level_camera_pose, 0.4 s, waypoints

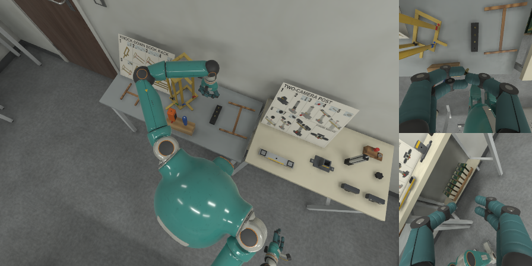R 454 1221 -166, 57 58 59, 24 56 -79, 34, tips 0 -26 145, 12 25 146, -12 25 146. L 58 977 566, -1 100 -1, 88 0 -48, 0, tips 0 8 129, 12 -9 132, -12 -3 128. Base. Camera 1295, 1 94 33, 100 -1 0
R613805208557558559524556421034t500500500i500500500m500500500 L515744391499600499588500452000t500500500i500500500m500500500 B500500500

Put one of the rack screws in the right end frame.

Rm500499500 L497723402499600499597501476000t500495497i500510494m500501500
